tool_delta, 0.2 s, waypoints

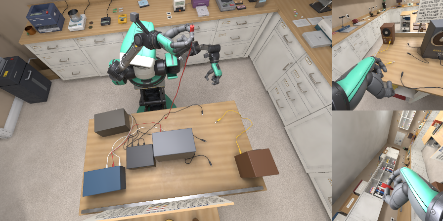R 74 326 431, 92 -38 11, 12 0 -99, 0, tips 18 35 106, 18 57 108, 6 45 62, -10 44 55, -22 42 50. L 262 884 627, -36 88 -30, -65 0 76, 17, tips 17 -24 107, 17 -69 108, 6 -43 74, -10 -40 66, -22 -39 60. Base. Camera 1110, -5 90 43, 100 5 0

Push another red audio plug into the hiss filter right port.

R498500503500500500499t501511494i503488493m500500500r500500500l500500500 L498499500500500500499t500500500i500500499m500500500r500500500l500500500 B500477500
